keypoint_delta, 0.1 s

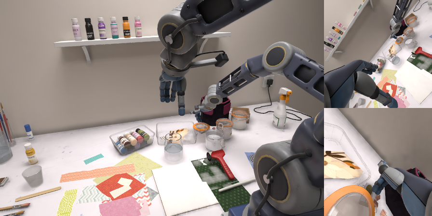R 182 484 957, -8 100 -2, -26 0 97, 0, tips 46 77 57, 16 31 92, 4 35 94, -14 117 87. L 28 187 475, 0 100 0, 22 0 -97, 81, tips 13 10 103, 18 -89 104, 3 -89 105, -11 -90 102. Camera 1286, -2 38 92, 100 5 0

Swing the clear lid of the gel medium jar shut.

R501521497499501502499501502t500499500i500500500m500500499r499500500 L500500500
